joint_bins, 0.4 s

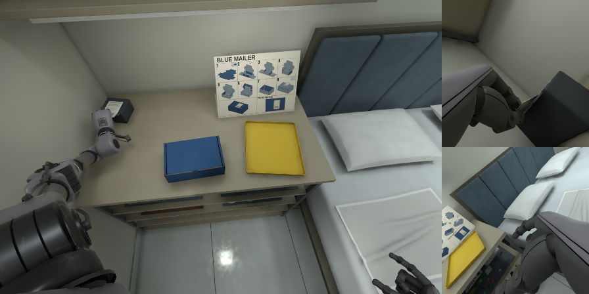R joints 8 30 103 74 -60 38, 541 -244 972, 3 91 -41, 98 -11 -18, 57, tips 15 -3 124, 25 95 126, 5 43 74, -11 40 66, -27 37 60. L joints -18 52 32 -80 -46 155, 214 903 886, 11 84 -53, -35 -46 -81, 0, tips 15 -38 124, 21 -50 126, 5 -49 123, -11 -40 60, -27 -38 54. Torso joints 489. Base. Head 49 57. Camera 206 53 1589, 36 41 -84, 75 -66 0

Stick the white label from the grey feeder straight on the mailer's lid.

128 128 128 128 128 128 151 128 128 128 128 128 128 128 128 128 128 128 128 128 128 128 116 134 143 147 126 117 0 128 128 128 128 128 128 128 128 128 128 127 126 128 127 126 128 128 128 128 128 128
